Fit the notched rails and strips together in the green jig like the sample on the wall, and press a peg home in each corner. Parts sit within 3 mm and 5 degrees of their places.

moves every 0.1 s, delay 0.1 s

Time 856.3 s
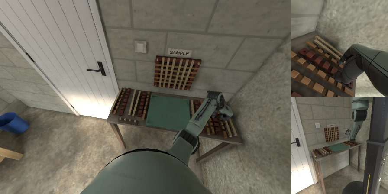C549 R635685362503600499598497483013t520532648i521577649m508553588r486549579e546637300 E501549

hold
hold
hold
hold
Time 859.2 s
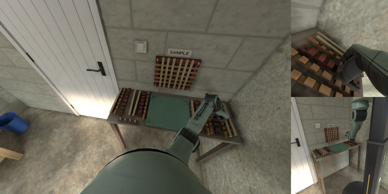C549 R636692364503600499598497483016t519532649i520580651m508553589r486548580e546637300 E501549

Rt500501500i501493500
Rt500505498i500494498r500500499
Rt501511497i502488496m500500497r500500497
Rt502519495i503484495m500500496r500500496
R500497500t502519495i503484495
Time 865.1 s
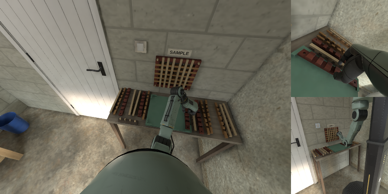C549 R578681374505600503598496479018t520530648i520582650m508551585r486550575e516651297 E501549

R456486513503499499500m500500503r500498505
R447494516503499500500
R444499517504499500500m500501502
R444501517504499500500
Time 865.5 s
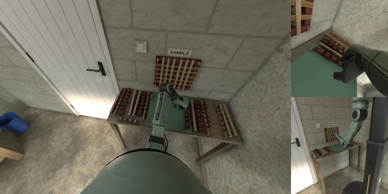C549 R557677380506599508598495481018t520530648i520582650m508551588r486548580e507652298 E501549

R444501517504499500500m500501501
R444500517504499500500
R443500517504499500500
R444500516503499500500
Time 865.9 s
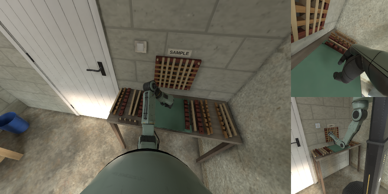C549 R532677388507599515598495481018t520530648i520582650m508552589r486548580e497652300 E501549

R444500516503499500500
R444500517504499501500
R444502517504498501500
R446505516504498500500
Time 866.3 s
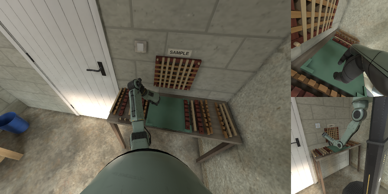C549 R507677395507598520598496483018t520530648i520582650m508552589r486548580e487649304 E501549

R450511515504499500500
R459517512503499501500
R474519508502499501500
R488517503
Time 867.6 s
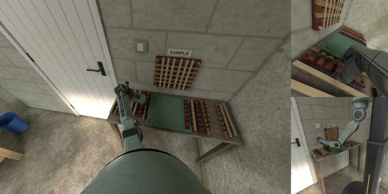C549 R488690402507596525599497484018t520530648i520582650m508552589r486548580e478646306 E501549

R500505499
hold
R500501500i499501500
hold
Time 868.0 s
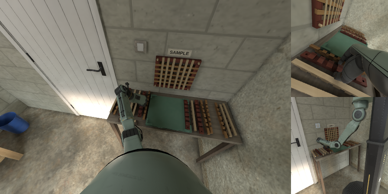C549 R488692402507596525599497484018t520530648i520582650m508552589r486548580e478646306 E501549

hold
Rt500501500i500498500
Rt500504500i501495500
hold
Rt500504500i500499500
Rt500499500i500498500
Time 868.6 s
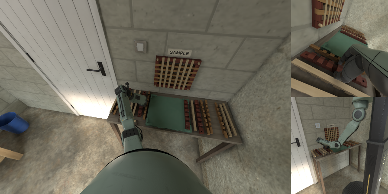C549 R488692402507596525599497484014t520533649i520580650m508552589r486548580e479646306 E501549

Rt500506499i501492498m500500499r500500498
Rt501512497i502485496m500500496r500500496
Rt501516496i502483495
R500499500m500500496r500500496
R500495500t501516496m500500496r500500497
R500491500m500500496r500500497
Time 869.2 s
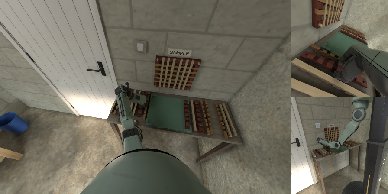C549 R488692402507596525599497484012t519534648i521577650m508552585r486548575e478646306 E501549

R500486500m500500496r500501497
R502481499m500500496r500501497
R507475495
R515473488m500500497r500501497
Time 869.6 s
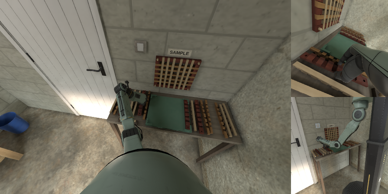C549 R489685401507596525599497484012t519534648i521577650m508552579r486549571e479646306 E501549

R527479477501501500500
R537488469502502500500m500501498r500501498
R538498469501503499500t502516496r500501498
R532505474501502499500
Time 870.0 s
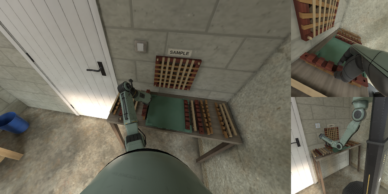C549 R502677391507596527598498482012t519534648i521577650m509553577r486550569e486653296 E501549

R521509482
R512510490500501500500
R505509496
R501507499500501499500
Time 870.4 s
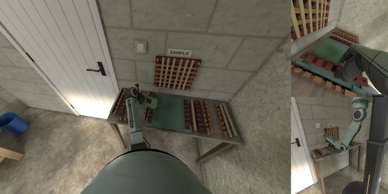C549 R510681384508596528598498481012t519534649i521577650m509553576r486551567e489657290 E501549

R500505500
R500504500
hold
hold
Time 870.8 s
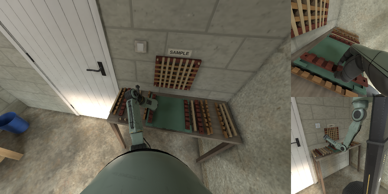C549 R510683384509596528598497480012t519534649i521577650m509553576r486551567e489657289 E501549

R500500500
R500503501498500501500
R501505501496500502500
R501506501
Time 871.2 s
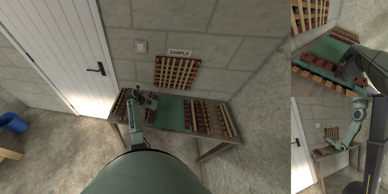C549 R510685384507597525598498480012t519534649i521577650m509553576r486551567e489657291 E501549

R500507501
R500505502499500500500
R501503504
R501504503502500500500
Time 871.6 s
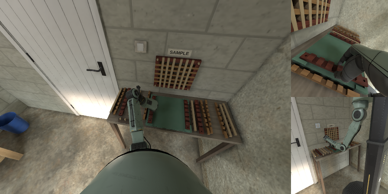C549 R511687385507597523598498480012t519534649i521577650m509553576r486551567e489656292 E501549

R500505500503499500500
R499505499504499499500t503517496m500501499r500501500
R499504499504500499500
R497503499
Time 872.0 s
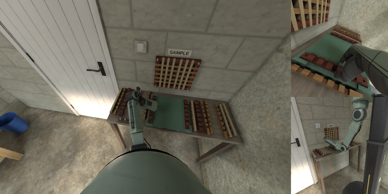C549 R510689385508596529598498481012t519534649i521577650m509554576r486552567e490658289 E501549

R495501499
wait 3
R499501500t501508498i501492498
Rt500499500i500499500
Ri500501500
Rt500499500
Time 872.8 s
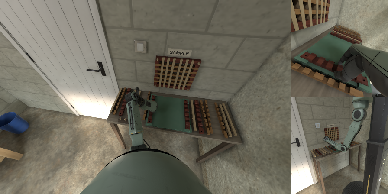C549 R509689385508595529598498481014t520534649i520581650m509554575r486552567e489658288 E501549

Rt500499500
R500501500t500498500i500500499
Rt500497500i500502500
hold
R500498500
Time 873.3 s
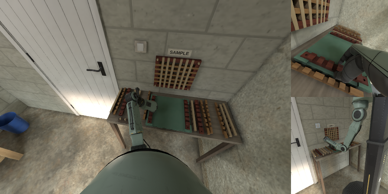C549 R509690385508595529598498481018t519531649i520583650m509554575r486552567e489658288 E501549

R501494500t500499500i500499500m500499503r500499503
R501489500i500499500m500499507r500497507
R500484500m499500508r500497508
R507480499499500500500m499500507r500498508
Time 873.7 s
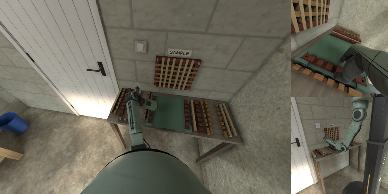C549 R509685385508595529598498481018t519530649i520582650m508553582r486549573e489657289 E501549

R520477497498500500500m500500503r500499505
R536480496497500500500m500500503r500500504
R549488494495500500500m500500503
R556495493495500499500
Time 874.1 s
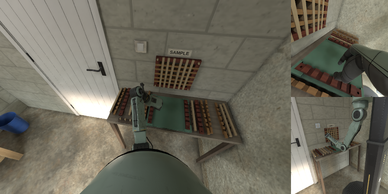C549 R524678383507597524598497481018t519530649i520582650m508553586r486548579e494657292 E501549

R558499493495500499500m500500503
R558500493494500499500
R558500493495500499500m500500502
R558500493495500499500
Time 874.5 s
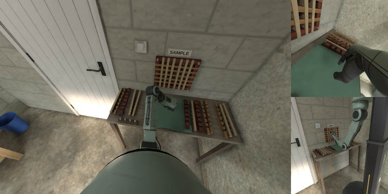C549 R549677380508598516598495482018t519530649i520582650m508553589r486548580e504656293 E501549

R559500493495500499500
R559500493495500499500
R558500492495500499500
R558500493495500498500
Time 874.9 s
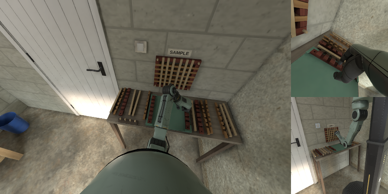C549 R575677376508599508598494482018t519530649i520582650m508553589r486548580e514652296 E501549

R558502493495500498500
R555507493495501499500
R549513494496501499500
R537518496497500499500
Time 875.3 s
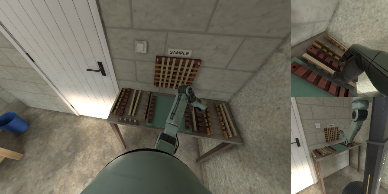C549 R599680373508600500598492482018t519530649i520582650m508553589r486548580e525647300 E501549

R522520498
R509515499
R502508500500500499500
hold
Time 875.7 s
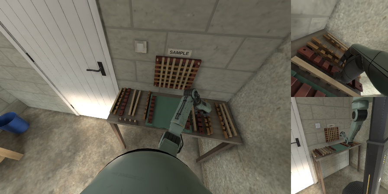C549 R606687372509600498598491483018t519530649i520582650m508553589r486548580e528646300 E501549

hold
hold
R500505500500499499500
R500510500
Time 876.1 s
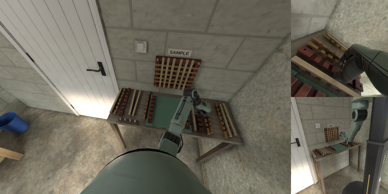C549 R606687372510600498598490483018t519530649i520582650m508553589r486548580e528646300 E501549

R499512500
R499509501
R500507501
R500505500
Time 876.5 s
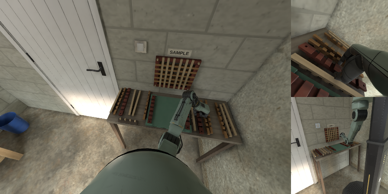C549 R606692372510600498598490483018t519531648i520582650m508553589r486548580e527647299 E501549

hold
hold
hold
R500500500t500503500i500496500
Rt500504500i500494500
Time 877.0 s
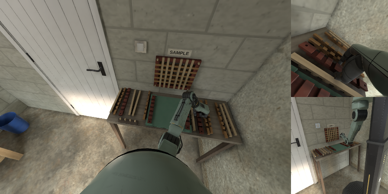C549 R606692372510599498598490483017t519531649i520582650m508553589r486548580e527647299 E501549

Rt500504500i500494500
Rt500501500i500499499
Rt500505499i501493498m500500499r500500499
Rt501511497i502488496m500500496r500500497
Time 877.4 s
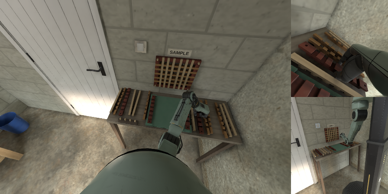C549 R606692372510599498598490483014t519533649i520579650m508553589r486548579e527647299 E501549

Rt501515496i502483496r500500496
Rm500500496
R500497500i502485496m500500496r500500497
R500494500m500500496r500500497
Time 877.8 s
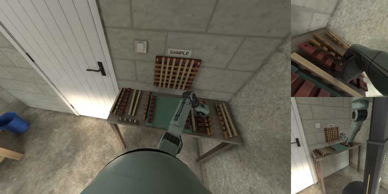C549 R606692372510600498598490483012t519534648i521577650m508553584r486549575e527647299 E501549

R500488500m500500496r500500497
R500483500m500500496r500501497
R497476503500498500500t502515496r500501497
R491470507500493500500m500500497r500501497
